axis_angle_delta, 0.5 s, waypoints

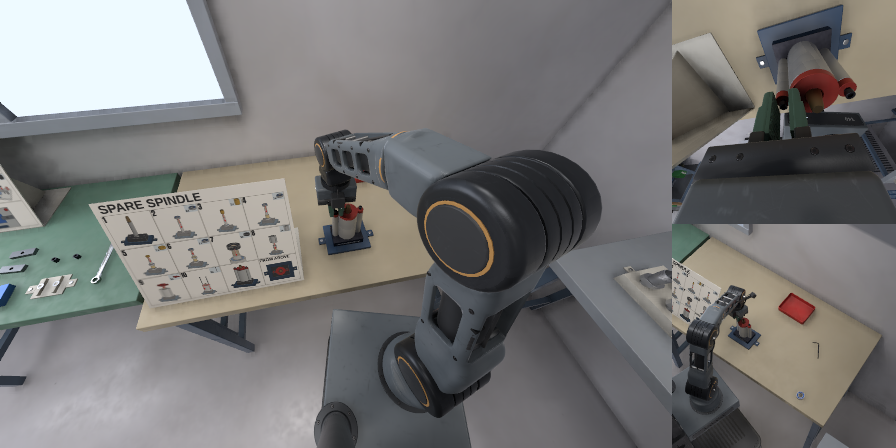R 406 210 157, 0 0 -100, 23 -97 0, 15. Base. Head 5 54. Camera 13 173 633, 58 5 -81, 9 -100 0

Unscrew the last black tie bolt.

position: 0.0 0.0 0.0; rotation: 0.00 0.00 -1.00 54.6
base: 0.0 0.0 0.0
